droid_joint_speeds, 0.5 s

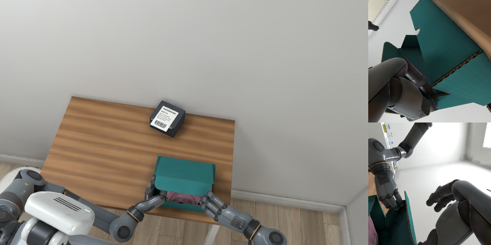R joints -33 59 12 108 -28 65 38, 408 -306 200, 68 54 -50, -21 80 57, 73, tips 17 2 123, 28 91 125, 6 91 125, -17 92 121. L joints 46 26 -99 92 -68 -76 35, 489 -85 109, 97 21 15, -19 97 -14, 0, tips 17 -39 123, 24 -52 125, 6 -54 125, -13 -55 120. Torso joints 635. Base. Camera -112 -246 1323, 58 9 -81, 25 -97 8

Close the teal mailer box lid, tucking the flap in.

[0.15, 0.52, -0.09, 0.02, 0.11, -0.17, 0.72, 0.25, 0.000, 0.000, 0.000, 0.000, 0.000, 0.000, 0.000, 0.000, 0.000, 0.000, 0.000, 0.000, 0.00, 0.00, 0.00, 0.00, 0.00, 0.00, 0.00, 1.00, 0.000, 0.000, 0.000, 0.000, 0.000, 0.000, 0.000, 0.000, 0.000, 0.000, 0.000, 0.000, 0.000, 0.000, 0.000, 0.000]
